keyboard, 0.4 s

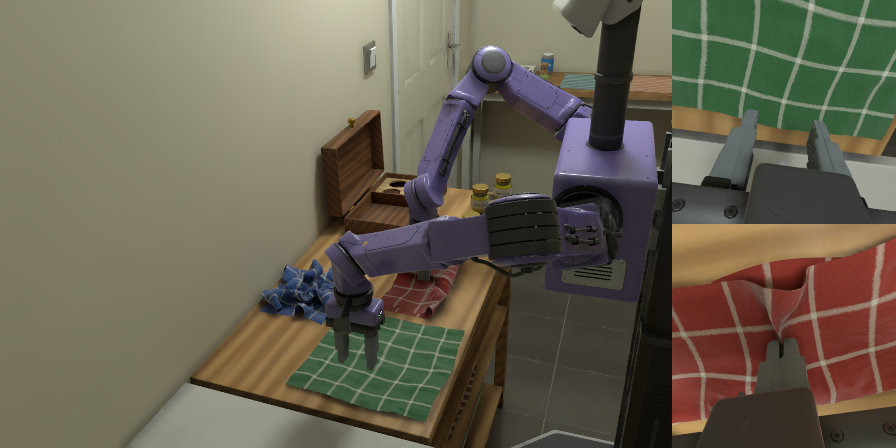R 157 815 1332, 0 100 0, 41 0 91, 2. L -10 760 965, 0 100 0, 91 0 -42, 46. Base. Camera 1642, -3 45 89, 100 7 0

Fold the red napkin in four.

R> a1 r22 x2
